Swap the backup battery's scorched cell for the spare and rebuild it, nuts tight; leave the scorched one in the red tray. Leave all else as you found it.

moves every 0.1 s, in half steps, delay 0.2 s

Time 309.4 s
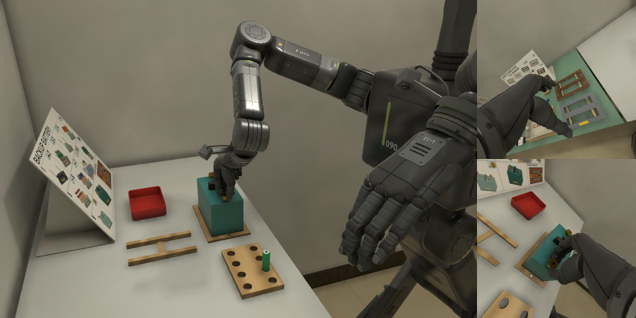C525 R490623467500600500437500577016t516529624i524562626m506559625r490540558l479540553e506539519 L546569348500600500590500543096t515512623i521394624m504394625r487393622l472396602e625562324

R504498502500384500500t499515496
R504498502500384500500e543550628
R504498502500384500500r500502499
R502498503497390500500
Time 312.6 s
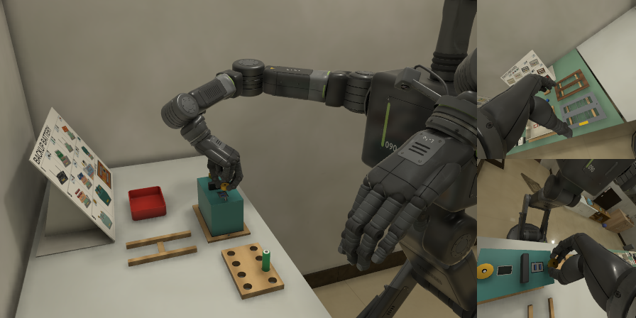C525 R488614471500600500596500472016t515529624i524561625m506559625r490543556l478541551e508560539 L546569348500600500590500543096t515512623i521394624m504394625r487393622l472396602e625563324

R454496605500574500500
R454498605500574500500t501513497i498493498e559504578
R454498605501576502500t501514496i498492497m499494497e558500569
R454500603501574502500
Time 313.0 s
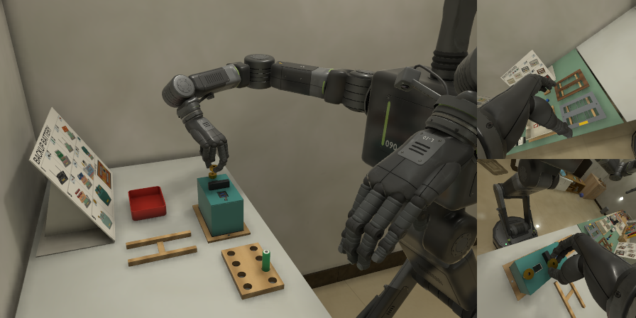C525 R479612491500600500571500429017t515529624i524561625m507559625r490543556l478541551e518562557 L546569348500600500590500543096t515512623i521394624m504394625r487393622l472396602e625563324

R458516597500570500500t501515496i499491497
R459534592500566500500t501516495m500494497
R469566568501548502500
R481590540501528502500
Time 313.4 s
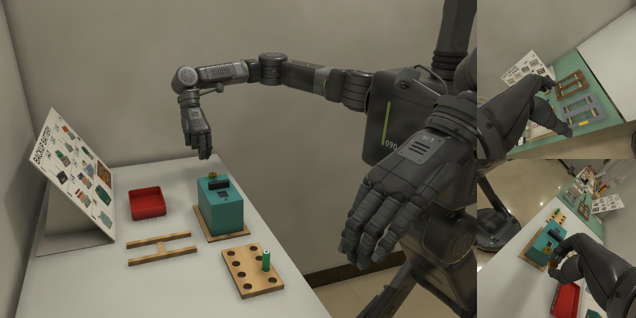C525 R469614512501600500526499403016t515529624i524561625m506559625r490543556l478541551e529563568 L546569348500600500590500543096t515512623i521394624m504394625r487393622l472396602e625563324

R493606517501514502500
R498606504
R502592496e482514485
R503578498
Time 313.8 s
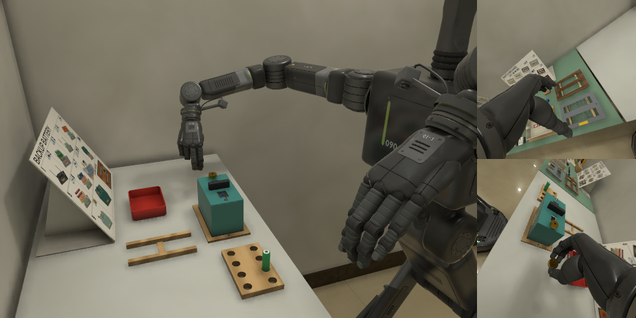C525 R465633520500600500507500400016t515529624i524561625m506559625r490543556l478541551e530568568 L546569348500600500590500543096t515512623i521394624m504394625r487393622l472396602e625563324

R502554499
R503540500t501512497i498492497m500494498
R502518499t500511497m500495498
R502504499500500500500t500510498i498493498
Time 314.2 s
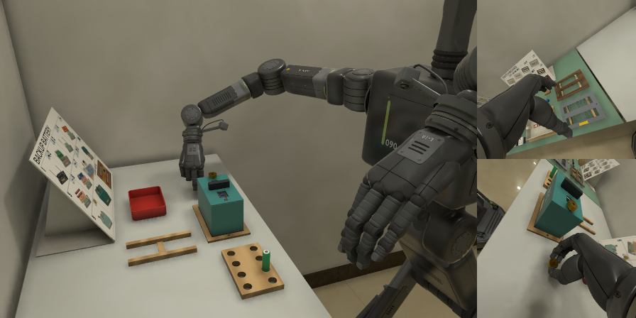C525 R466648520500600500507500400016t515529624i524561625m506559625r490543556l478541551e527570566 L546569348500600500590500543096t515512623i521394624m504394625r487393622l472396602e625562324

Rt501512497
Rt501514496
R502500499t501515496i499492497m500495498
Rt500507498i499496499m500497499
Rt500499500i499500500m500499500
Rt500499500i500501500m500501500
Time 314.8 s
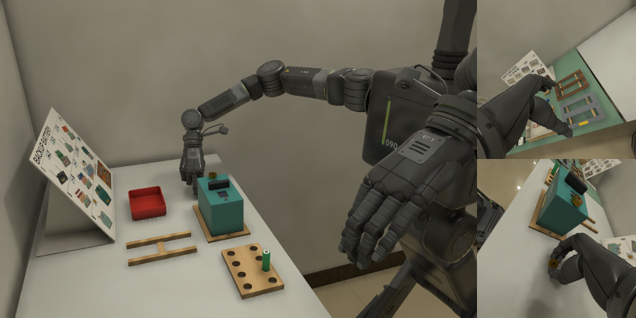C525 R466650520500600500507500400016t515528624i524561625m506559625r490543556l478541551e527570566 L546569348500600500590500543096t515512623i521394624m504394625r487393622l472396602e625562324

Rt500499500i500502500m500502500
Rt500498500i500502500m500503500
Rt500497500i500503500m500503500
Rt500493500i500508500m500511500r500498504l500499502
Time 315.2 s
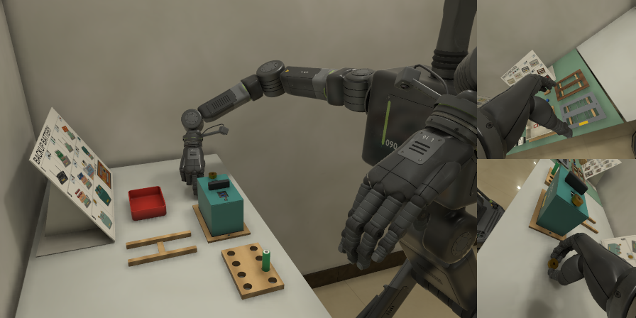C525 R466650520500600500507500400021t515526624i523563625m506561625r490543556l478541551e527570565 L546569348500600500590500543096t515512623i521394624m504394625r487393622l472396602e625562324

Rt500496500i500508500r500499503l501498505
Rr500498507
Rl500499502
Rr500500504l500500502
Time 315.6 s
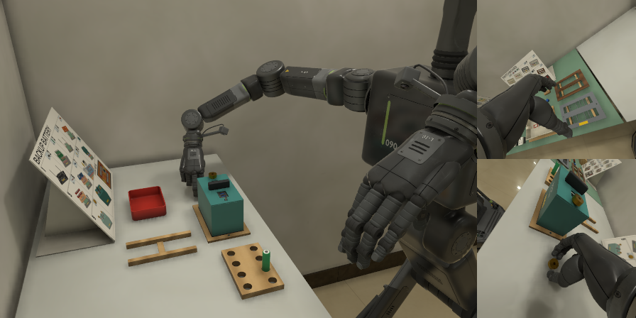C525 R466650520500600500507500400035t514521624i523571625m506571625r490541560l479539555e527570565 L546569348500600500590500543096t515512623i521394624m504394625r487393622l472396602e625562324

Rr500500502
R502486499r500500502
R502466499l500500502
R500438500r500500502
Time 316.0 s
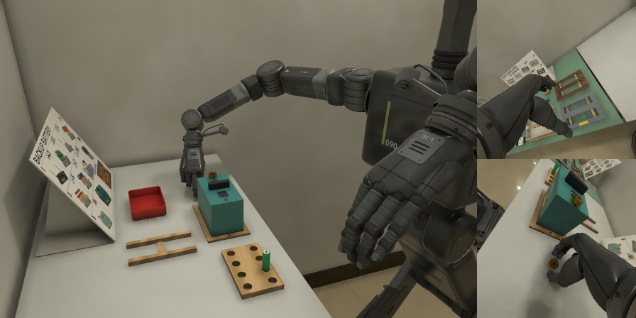C525 R466649520500600500507500400036t514521624i523572625m506572625r490541565l478539557e527570566 L546569348500600500590500543096t515512623i521394624m504394625r487393622l472396602e625562324

R502414499
R502394499l501500501
R502386499
R504392495500512500500
